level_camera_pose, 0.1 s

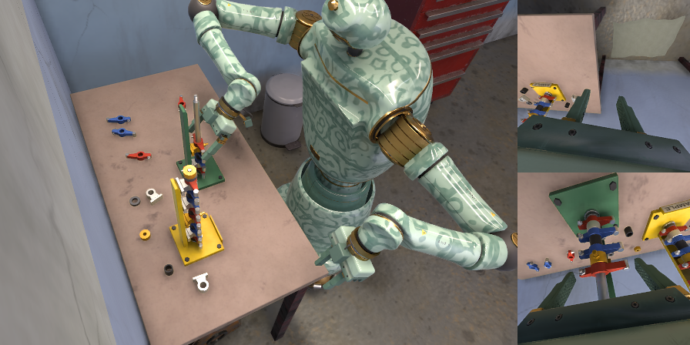R -105 860 752, -60 74 -31, 45 -1 -89, 106. L 225 839 352, -41 91 -11, 24 -1 -97, 48. Base. Camera 1018, 7 80 60, 100 -8 0
R474715438440574469545499411106 L556710338459591489524499403048 B500500500

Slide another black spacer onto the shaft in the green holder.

R477714440 L553711339458590490522499402048
